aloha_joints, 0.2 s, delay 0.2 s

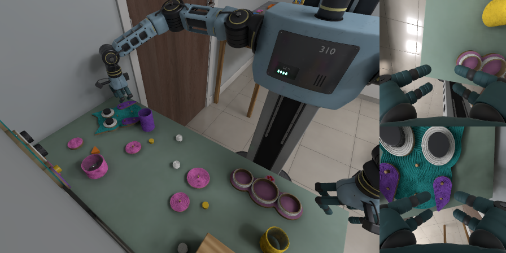R joints 62 94 -85 72 -81 69 -99, 329 -653 48, 0 0 -100, -26 -96 0, 35, tips 19 -26 110, 19 25 110, -19 26 110, -19 -26 110. L joints 98 70 -110 134 -97 79 -13, 348 231 102, 0 0 -100, 23 -97 0, 35, tips 18 26 110, 19 -26 110, -19 -25 110, -19 26 110. Torso joints 669. Base. Camera 729 43 618, -56 -42 -72, -60 80 -1
[1.712, 1.226, -1.925, 2.331, -1.692, 1.380, -0.231, 0.31, 0.018, 0.026, 0.110, 0.019, -0.026, 0.110, -0.019, -0.025, 0.110, -0.019, 0.026, 0.110, 1.086, 1.643, -1.490, 1.255, -1.406, 1.199, -1.721, 0.31, 0.019, -0.026, 0.110, 0.019, 0.025, 0.110, -0.019, 0.026, 0.110, -0.019, -0.026, 0.110, 0.669, 0.000, 0.000, 0.000]

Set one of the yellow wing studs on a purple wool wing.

[1.712, 1.226, -1.925, 2.331, -1.691, 1.379, -0.231, 0.31, 0.018, 0.025, 0.110, 0.019, -0.026, 0.110, -0.019, -0.026, 0.110, -0.019, 0.025, 0.110, 1.089, 1.648, -1.484, 1.261, -1.408, 1.209, -1.720, 0.43, 0.019, -0.037, 0.121, 0.019, 0.037, 0.121, -0.019, 0.037, 0.121, -0.019, -0.037, 0.121, 0.669, 0.000, 0.000, 0.000]
